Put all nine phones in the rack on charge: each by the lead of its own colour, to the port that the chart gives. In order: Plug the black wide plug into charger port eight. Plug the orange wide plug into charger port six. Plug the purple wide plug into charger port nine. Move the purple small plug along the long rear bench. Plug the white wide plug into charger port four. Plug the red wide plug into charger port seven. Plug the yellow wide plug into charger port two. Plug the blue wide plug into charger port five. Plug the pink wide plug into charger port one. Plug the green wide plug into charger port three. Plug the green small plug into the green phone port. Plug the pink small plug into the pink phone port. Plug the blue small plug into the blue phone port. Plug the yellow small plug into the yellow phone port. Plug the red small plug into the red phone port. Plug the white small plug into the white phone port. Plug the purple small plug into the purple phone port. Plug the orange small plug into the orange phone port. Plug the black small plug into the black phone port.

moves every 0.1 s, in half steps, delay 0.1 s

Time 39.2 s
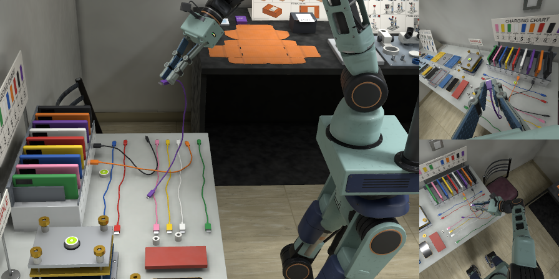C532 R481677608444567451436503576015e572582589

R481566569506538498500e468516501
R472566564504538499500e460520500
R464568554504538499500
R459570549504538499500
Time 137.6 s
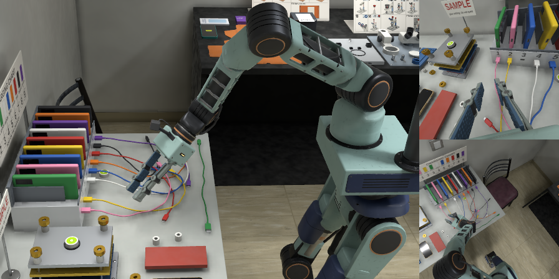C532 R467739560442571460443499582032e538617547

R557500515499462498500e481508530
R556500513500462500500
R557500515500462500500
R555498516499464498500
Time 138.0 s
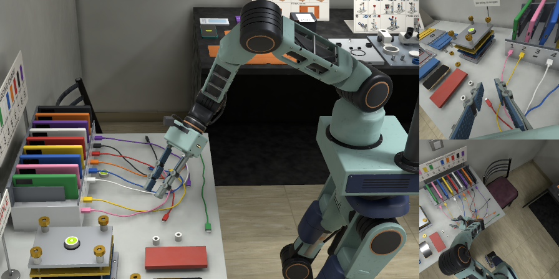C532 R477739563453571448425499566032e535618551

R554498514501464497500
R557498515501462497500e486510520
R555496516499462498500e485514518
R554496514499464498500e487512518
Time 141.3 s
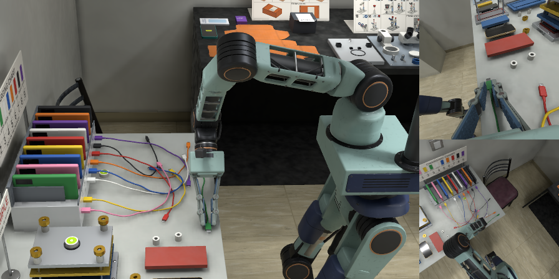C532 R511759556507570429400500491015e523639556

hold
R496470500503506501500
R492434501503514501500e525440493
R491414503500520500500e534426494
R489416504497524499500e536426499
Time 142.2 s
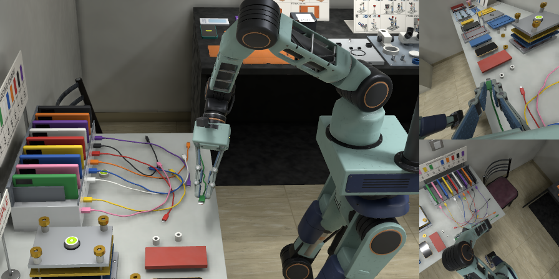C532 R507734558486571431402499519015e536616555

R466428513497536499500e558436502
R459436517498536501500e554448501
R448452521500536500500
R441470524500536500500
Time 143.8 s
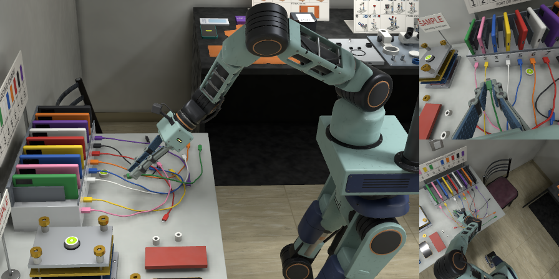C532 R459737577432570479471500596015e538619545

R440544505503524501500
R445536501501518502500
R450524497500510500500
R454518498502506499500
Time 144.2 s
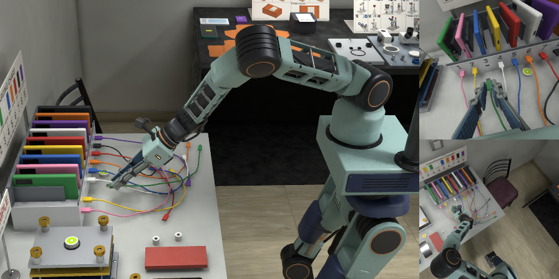C532 R447746578429570492489500599015e534629541

R463512499
R470508498
R482504498
hold
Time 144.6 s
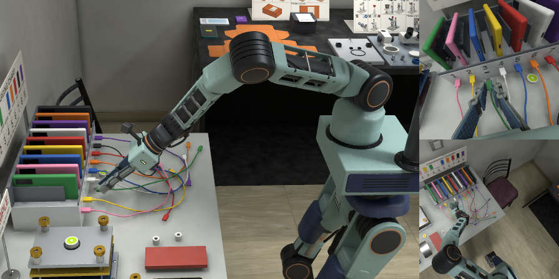C532 R438749577429570495492499600015e531633543

hold
R489496500498500501500
R476492498
R478496498
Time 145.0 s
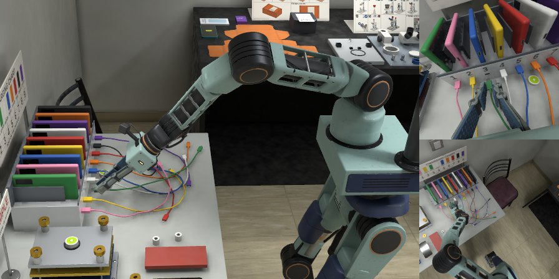C532 R436749577429570495492500600015e530634544

R489502500
R496504500
R496506500
R493502498
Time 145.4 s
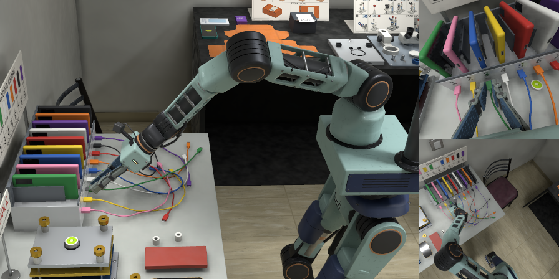C532 R433749577429570494492500600015e529634545

R491502499
R484500497
R478500498
R473500497
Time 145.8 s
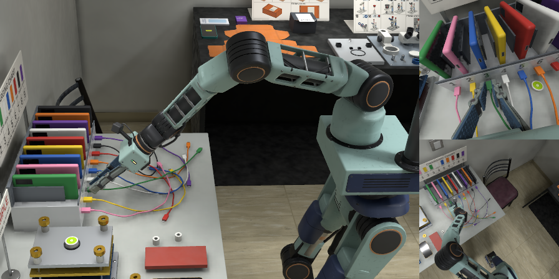C532 R432749577429570494492500600015e529634546

R471500498
hold
hold
R489498498e501508491
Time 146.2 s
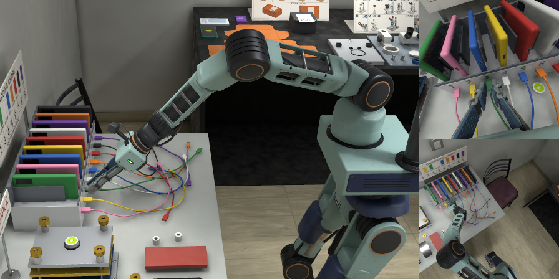C532 R431749577430571494492500600015e528634548

R496500500e503508486
R497500499e501508491
Re499504498
hold
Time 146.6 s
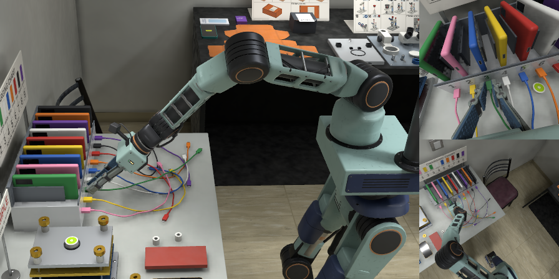C532 R431749577429570494492500600015e529635546

hold
R496498500500500500512
hold
hold
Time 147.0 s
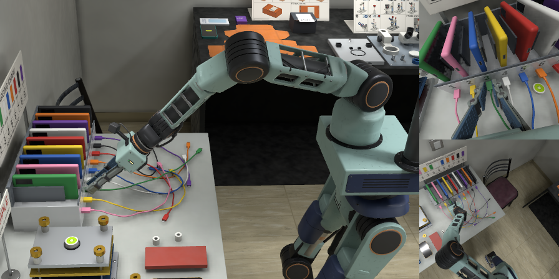C532 R430749577429570494492500600021e529635547

hold
R518490502500500500505
R548470508499504498500
R562460511500510494500e533442486
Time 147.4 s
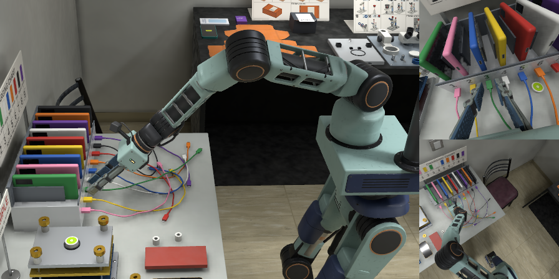C532 R435746578429571495493500600032e531631546

R558464513500516487500e534440494
R546476515500522483500e530440512
R539486518499528481500
R534490522499530479500
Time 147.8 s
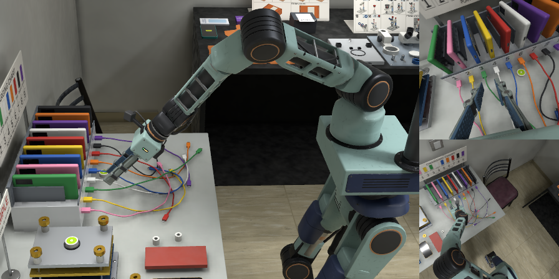C532 R445741580436577504506500600032e536621545

R531492525498532477500
R529492527497532480500
R528492528496532482500
R528496528496532482500
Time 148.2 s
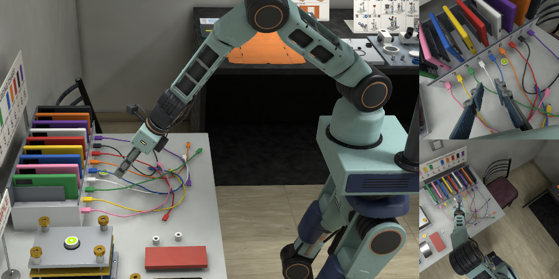C532 R452739586450585516530500596032e538610561

R528496530494534483500
R533500531493534486500e500494551
R531500531491534488500e500498530
R531502533494534489500e499500522
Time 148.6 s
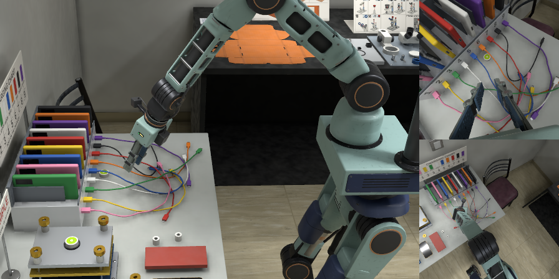C532 R459738593467591523555499583032e538606579

R532502535495536491500
R530500534496536495500
R530500536497538497500
R532500535499538498500
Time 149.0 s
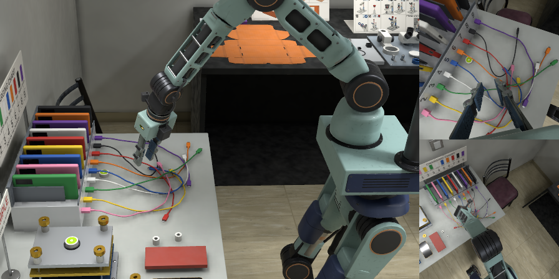C532 R465738599476593527574499568032e539606582

R534500534502538499500
R533500531505536502500
R533502532508536504500
R531500531510536503500
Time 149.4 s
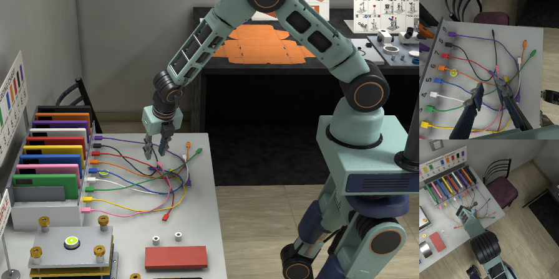C532 R472738607484593534590499544032e539605579

R531500531511536502500
R531500531514534503500e494510479
R530502529516534503500
R530502529516534503500
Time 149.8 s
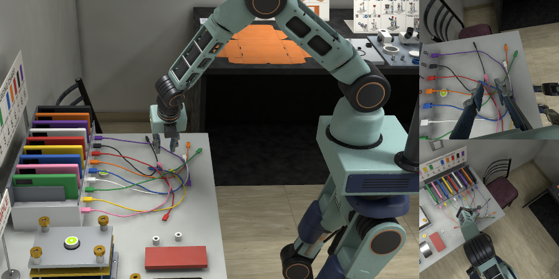C532 R479738614492589545598499519032e538607574

R528502528518532502500
R528500528519532499500
R527504526521532499500
R525506527522532496500
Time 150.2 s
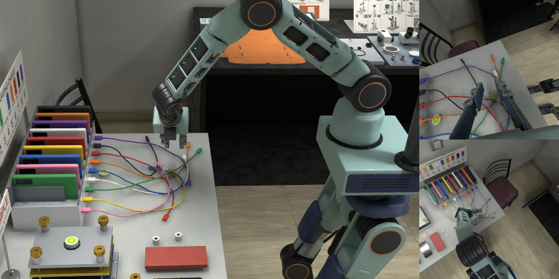C532 R486739621506581559600499491032e534613567

R522508526522530496500
R522514524522530496500
R520520525522528496500e467556502
R517526522519526495500e466560513
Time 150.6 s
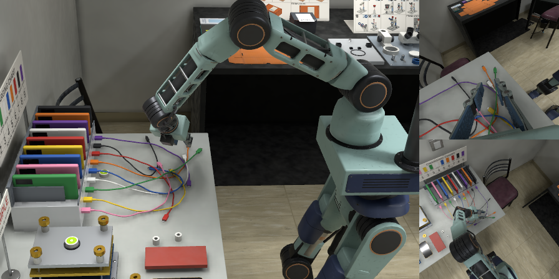C532 R490741626523570568595499469032e528624564

R515532522517524494500
R509528514513518495500
R505514507
hold
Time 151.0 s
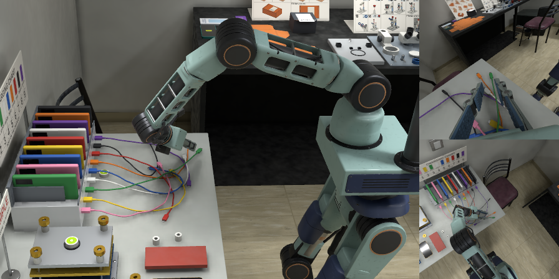C532 R492747629534562570590500457032e523634565

hold
hold
R516506526500498500489
R532514552
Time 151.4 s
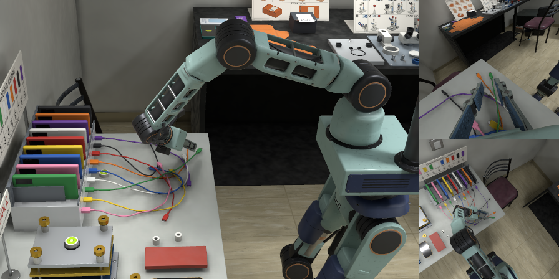C532 R494747631534562571590500457032e523635566

R534522558500498500500
R527526545
R521530535502498499500
R515532524
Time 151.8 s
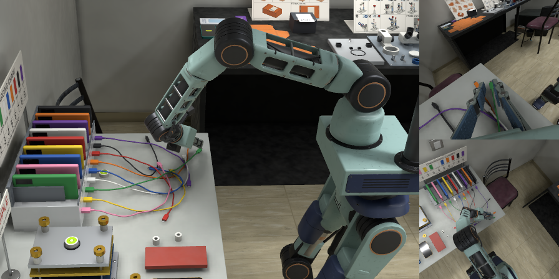C532 R500752641533562571591500458021e522635569

R507532514
R503528509
R504522505
R501516502
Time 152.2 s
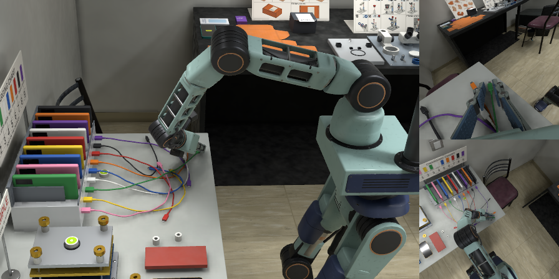C532 R501758644533561572591500458021e520641570

R500510500
hold
R500508500498500501490
R500508500498500501490
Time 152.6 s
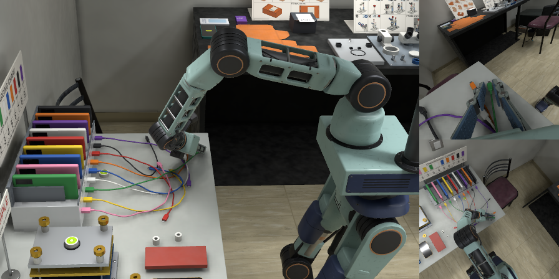C532 R501759644533561572591500458021e520642570

R500508500498500501490
R500508500498500501487
hold
hold
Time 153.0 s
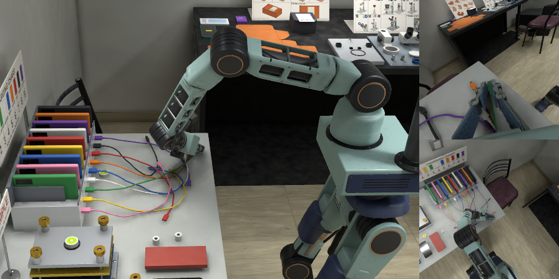C532 R501759644533561572591500459013e520642570

hold
hold
R499480496495496504500
R498452494490494508500
R497438491483492513500
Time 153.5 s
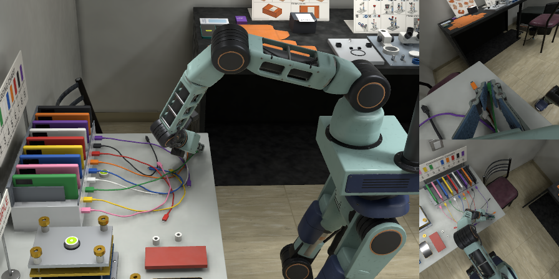C532 R501756644530564571592501461012e521640570

R495448487480490514500
R493460481476486515500
R489468476475484518500
R485472471472484517500
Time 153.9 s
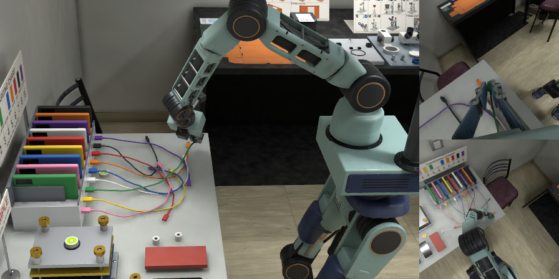C532 R500746640515577562595506469012e529620573

R484474468470486516500
R481476466469484514500
R480480463469484514500
R475480456468482512500
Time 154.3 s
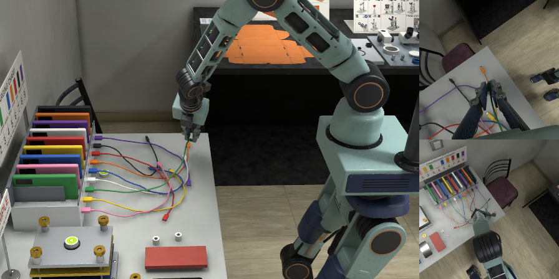C532 R496740633499590544597512478012e539605581

R471478451469482509500
R465478445470480507500e541478583
R459476436472476506500e538486584
R456474429476474509500e531492567
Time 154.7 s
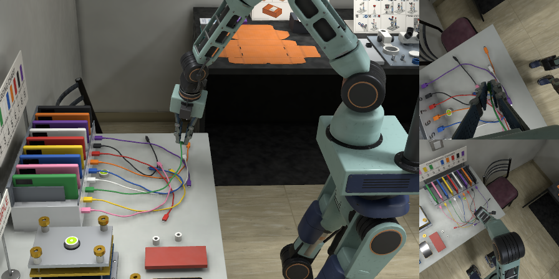C532 R489735622488597523598514490012e549598596

R454476421481472511500e521496545
R453480419487472516500e514496520
R456486422491474521500
R463490428493476526500
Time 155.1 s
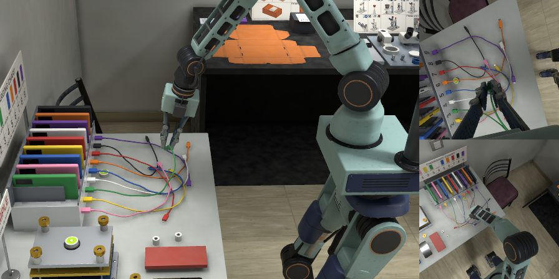C532 R479730605476597508597524507012e554596605

R466492436491478529500
R470496443490478531500
R474500446490480531500
R477500451488482532500
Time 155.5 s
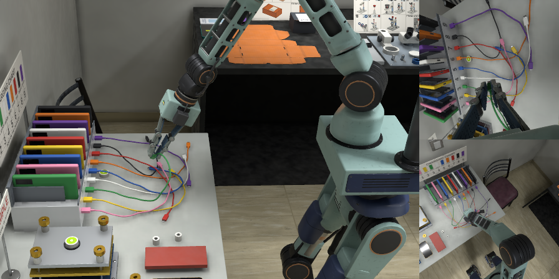C532 R472729592455589496587545521012e554594600

R477500455488482530500
R477500460488482530500
R477502462486484531500
R478504463486484531500
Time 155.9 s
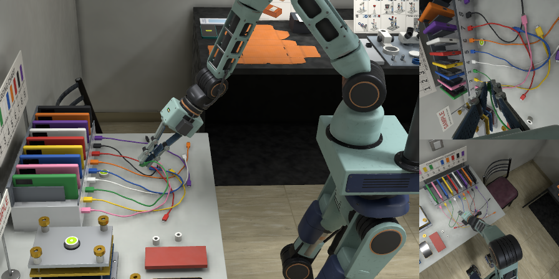C532 R467729582438576481571565527012e550596591

R479504465484484532500
R479504465484484532500
R479506465484484532500
R479506467481484530500e458564548
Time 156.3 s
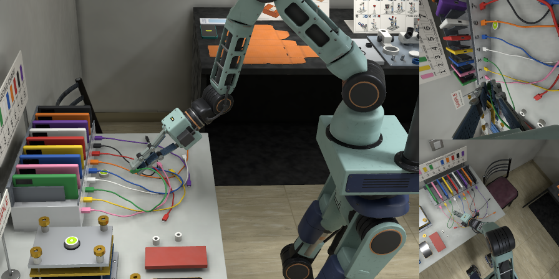C532 R463730574425557466551582526012e541605594

R477504468481482530500e460572553
R477504472481482530500
R476506470481484528500
R474506471481484528500
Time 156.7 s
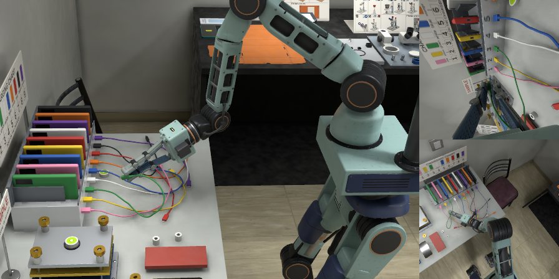C532 R457732567420531448526595517012e530624605

R471506474481484528500
R468508478482484526500
R465508479483486523500
R460506483485490518500
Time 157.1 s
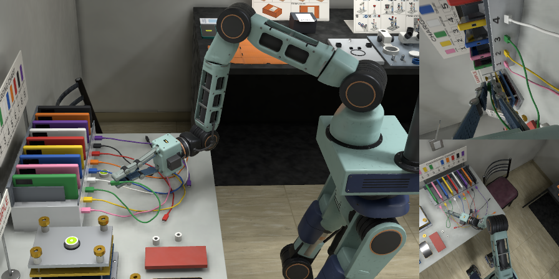C532 R451733562423510437507599507012e525638609

R457506486490494512500
R457504488495496508500
R458504490497498503500
R462504495e492516484
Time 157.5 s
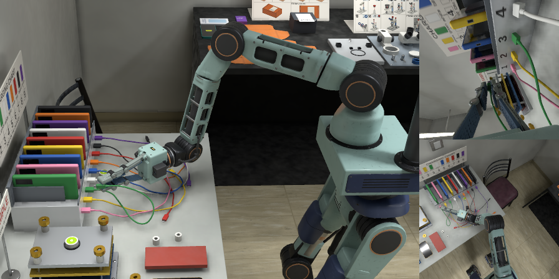C532 R442734559426498433498600500012e522651610

R469502497
R482502496
R494500500
hold
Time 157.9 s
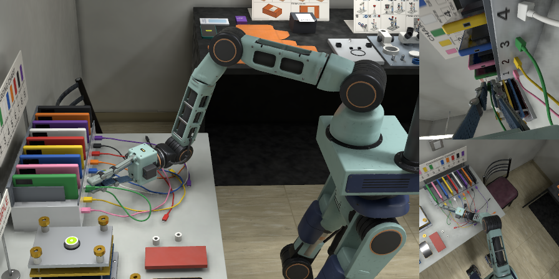C532 R436735558426498433498600500012e521654608

hold
hold
hold
hold
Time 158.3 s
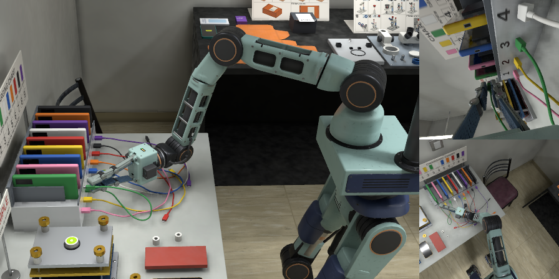C532 R436735558426499433498600500012e521654608

hold
R488498502498502501500
R479498506
R482498503
R490498497500502500500
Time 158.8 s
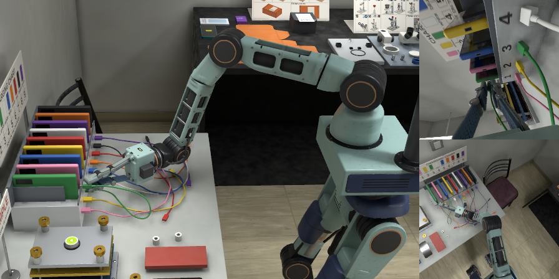C532 R433734559425498433498600499012e521655608

R493496494
R496498495
R497502497
R495504498
